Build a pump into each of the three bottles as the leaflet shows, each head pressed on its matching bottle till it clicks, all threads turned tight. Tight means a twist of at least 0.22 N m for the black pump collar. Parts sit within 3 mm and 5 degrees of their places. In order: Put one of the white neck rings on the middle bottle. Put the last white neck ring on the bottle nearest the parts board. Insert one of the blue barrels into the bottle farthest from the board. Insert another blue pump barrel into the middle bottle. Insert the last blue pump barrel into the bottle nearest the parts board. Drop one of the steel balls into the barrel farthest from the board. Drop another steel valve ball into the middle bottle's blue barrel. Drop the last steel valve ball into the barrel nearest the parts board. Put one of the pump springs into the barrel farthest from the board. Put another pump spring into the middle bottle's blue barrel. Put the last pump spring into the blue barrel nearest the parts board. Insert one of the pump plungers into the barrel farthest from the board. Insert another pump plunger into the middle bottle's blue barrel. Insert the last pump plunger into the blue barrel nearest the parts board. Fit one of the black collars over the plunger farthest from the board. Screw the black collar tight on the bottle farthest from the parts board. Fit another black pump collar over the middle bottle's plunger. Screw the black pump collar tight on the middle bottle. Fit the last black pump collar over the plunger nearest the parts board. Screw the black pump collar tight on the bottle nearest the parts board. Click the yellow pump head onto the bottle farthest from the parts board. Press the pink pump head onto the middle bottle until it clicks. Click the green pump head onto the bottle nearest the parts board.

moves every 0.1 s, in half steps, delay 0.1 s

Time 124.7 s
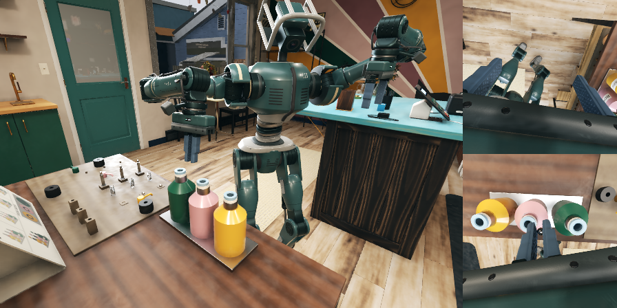C523 R479566392492598482408500539010e431526460 L614532430500600500426500433110e668486481

R607526454498472499500
R593544461499476498500
R565548471500480500500
R539540482500486500500
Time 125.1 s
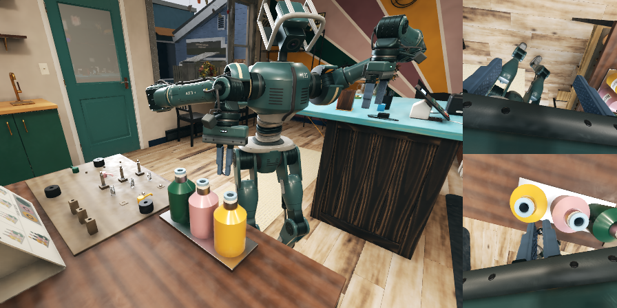C523 R501572382496598481402500520010e443530441 L614532430500600500426500433110e668486481

R516524494
R504508499
R500500500
hold
R499500498
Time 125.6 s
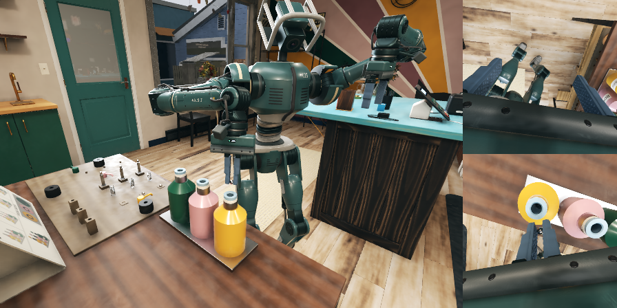C523 R504576381497598480401500516010e446532438 L614532430500600500426500433110e668486481

R498502487
R497504474
R496506470
R495506474
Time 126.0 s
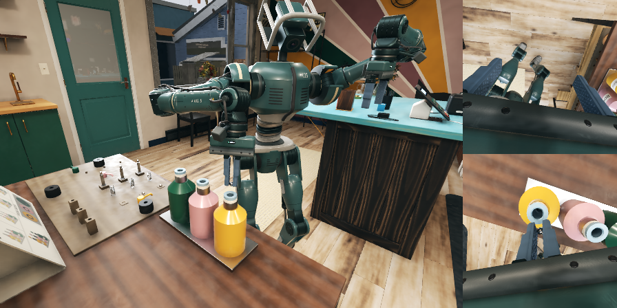C523 R504576378497598481401500516010e447532437 L614532430500600500426500433110e668486481

R497504480
R498506485498500499500
R500510492
R499516498
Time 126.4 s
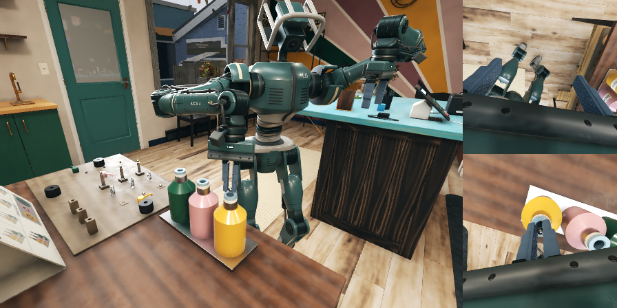C523 R503577373497598480401500516010e449533435 L614532430500600500426500433110e668486481

hold
R500504500
hold
hold
hold
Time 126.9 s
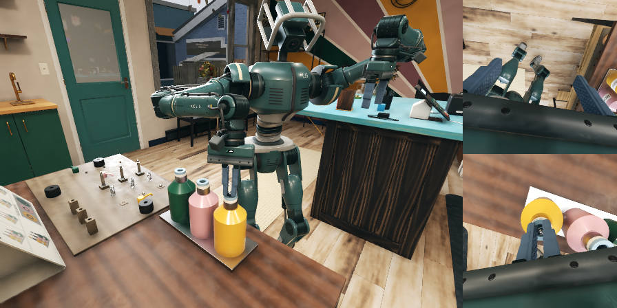C523 R503579373497598480401500516010e449534435 L614532430500600500426500433110e668486481

R500500500500500500522
hold
hold
hold
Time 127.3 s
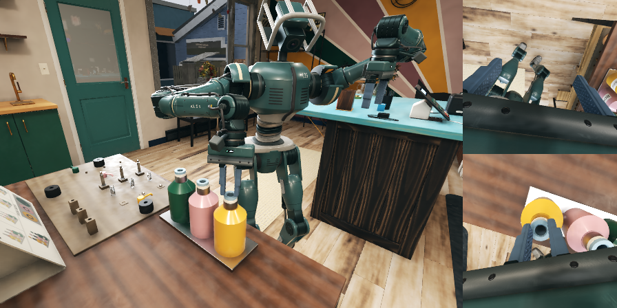C523 R503580373497598480401500516029e449534435 L614532430500600500426500433110e668486481

R500496500
R494478507502504501500
R484456518502508499500
R457446546502516499500
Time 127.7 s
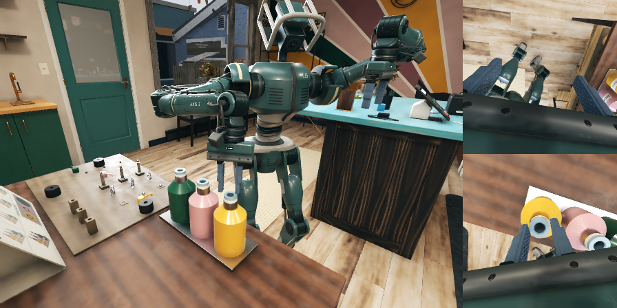C523 R502576374497598481402500518032e449533435 L614532430500600500426500433110e668486481

R432450574504524499500
R419462591506528500500
R413476597507530498500
R411490599507530498500
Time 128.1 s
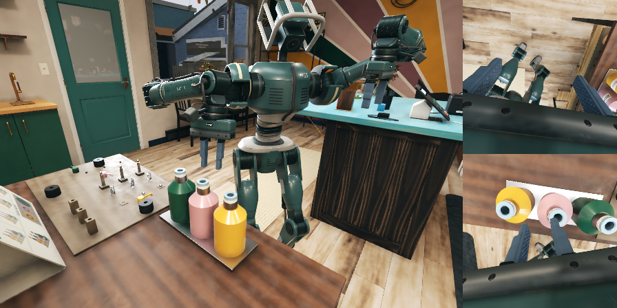C523 R488567390495599484406500535032e438529447 L614532430500600500426500433110e668486481

R412500599507530498500
R412512599507530498500
R412520599507530498500e469470633
R413532597505528497500e482478639
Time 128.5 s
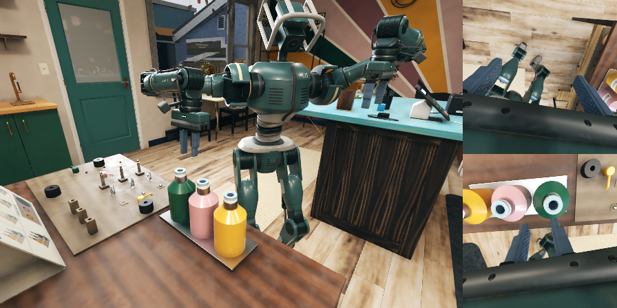C523 R469568411494599490416500555032e427522473 L614532430500600500426500433110e668486481

R416542594505528497500
R420552589505530497500
R423562586505530497500
R429572579505528497500
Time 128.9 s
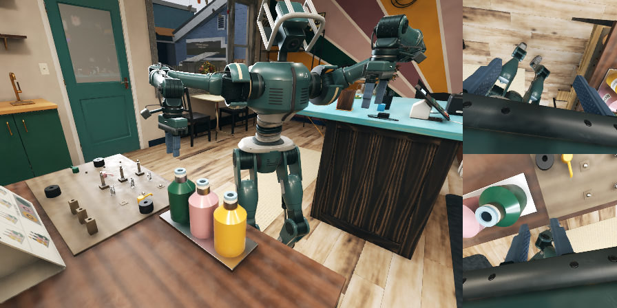C523 R451578431495600494430500572032e426516502 L614532430500600500426500433110e668486481

R432582574503528497500e520490566
R436592569503530497500
R444598563503530497500
R453600553503528497500
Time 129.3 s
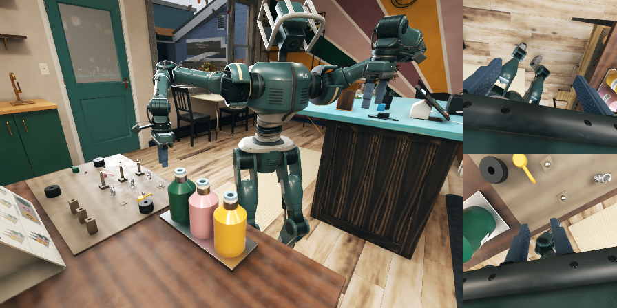C523 R438597447497600498448500585032e430513517 L614532430500600500426500433110e668486481

R462596543503524497500e496514499
R472576531501518496500e495520494
R482554520501514498500e495514494
R493526508
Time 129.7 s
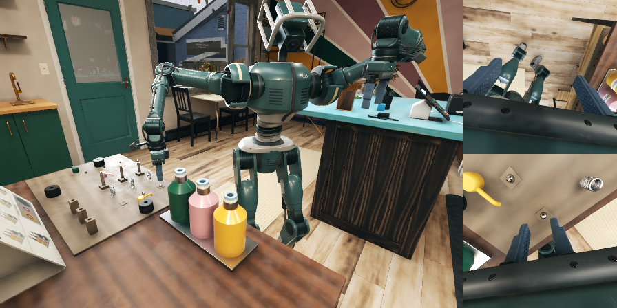C523 R430616455500600500462500593032e430515517 L614532430500600500426500433110e668486481

R499508502
R500500500
hold
R500500500500500500489
R502512501
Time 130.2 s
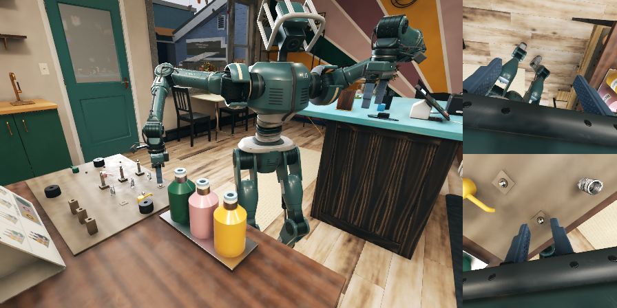C523 R430618456500600500464500593032e429516516 L614532430500600500426500433110e668486481

R501522502
R502526501
R500526500
R500520500
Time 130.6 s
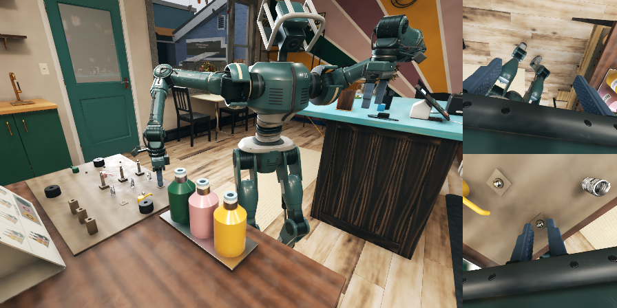C523 R430622456500600500464500593021e429517514 L614532430500600500426500433110e668486481

R500514500
hold
R500502500
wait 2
R500502500500500500479
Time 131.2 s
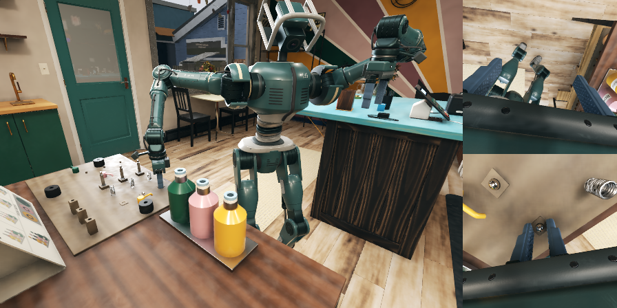C523 R430625456500600500464500593021e428518512 L614532430500600500426500433110e668486481

hold
hold
hold
R500488500500498500500
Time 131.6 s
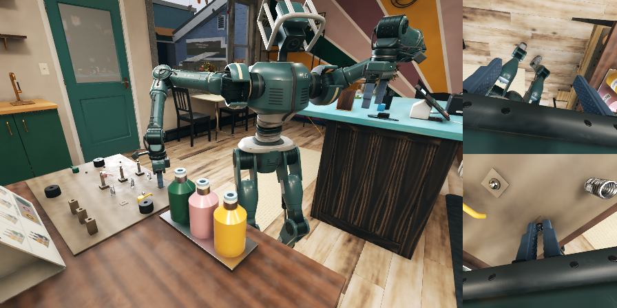C523 R430625456500600500464500593010e428518512 L614532430500600500426500433110e668486481

R501462498500496500500e508490523
R505428489500488500500e512480537
R513400477500478500500e513476533
R524388461500472500500e509476513
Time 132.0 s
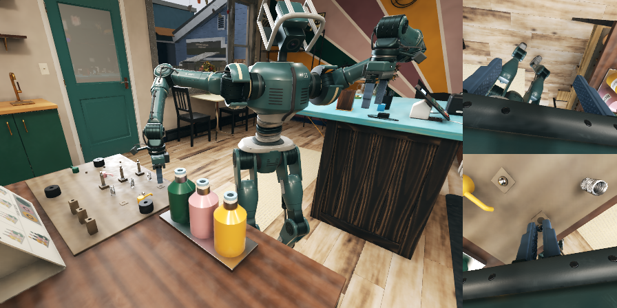C523 R431617455500600500460500592010e429516516 L614532430500600500426500433110e668486481

R535392446500470500500e500486492
R547400431502468499500e489500467
R557412421502468499500e480510446
R563422414501468498500e478516425
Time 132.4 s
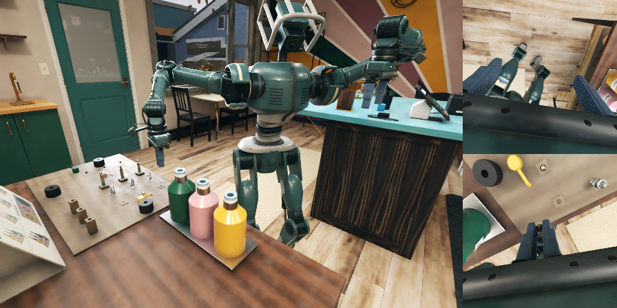C523 R437593444500600500441500581010e430513516 L614532430500600500426500433110e668486481

R570432412501468498500e480522406
R577442408500470500500
R583454408500470500500
R591466410501468498500
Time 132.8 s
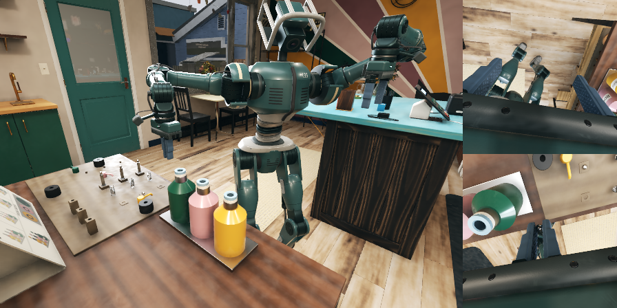C523 R452578426500600500424500565010e425517497 L614532430500600500426500433110e668486481

R594476413501468498500
R595490417498470499500
R593506425498472499500
R580516440500478500500
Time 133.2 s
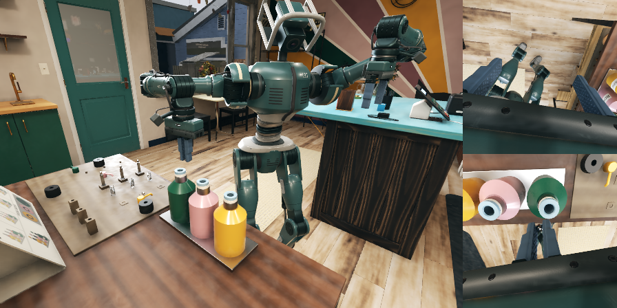C523 R471572407500600500411500545010e428523469 L614532430500600500426500433110e668486481

R560522459500482500500
R534518477498488499500
R513510491
hold
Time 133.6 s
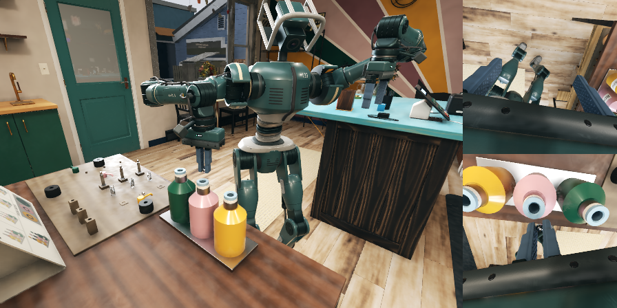C523 R485576397500600500405500532010e434528454 L614532430500600500426500433110e668486481

R500500500
hold
R498502493
R493506481
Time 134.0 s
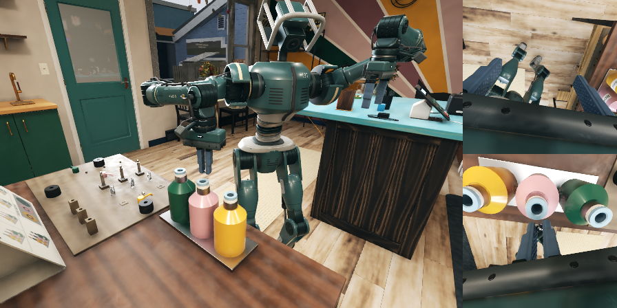C523 R485576397500600500405500532010e434528454 L614532430500600500426500433110e668486481

R491508474
R492508479
R496510486
R498516493
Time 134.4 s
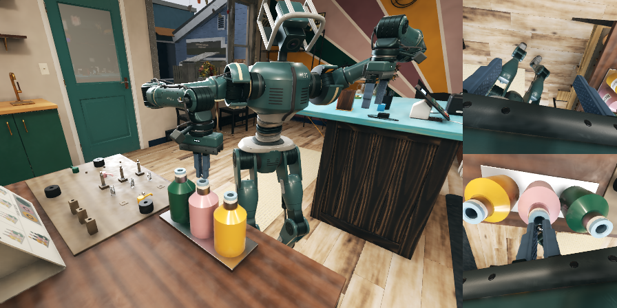C523 R483578392500600500405500532010e436529452 L614532430500600500426500433110e668486481

R501514498
R500506500
hold
hold
hold
